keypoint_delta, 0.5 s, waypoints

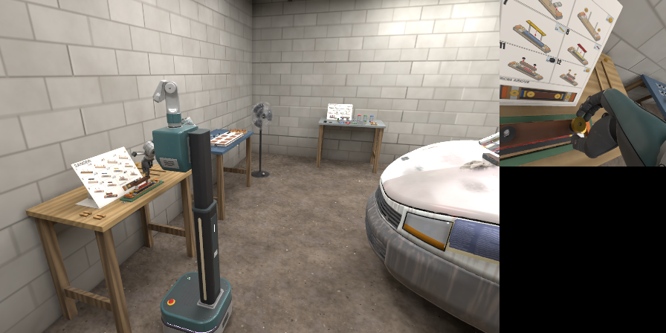R -712 654 1737, 1 100 -1, -62 1 79, 31, tips 15 24 124, 24 70 126, 6 70 125, -10 40 66, -21 39 60. Base. Camera 768, 0 33 94, 100 0 0

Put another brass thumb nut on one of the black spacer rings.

R499499501516501542487501455t500500500i500500500m500499500r500500500l501500500 B500500500
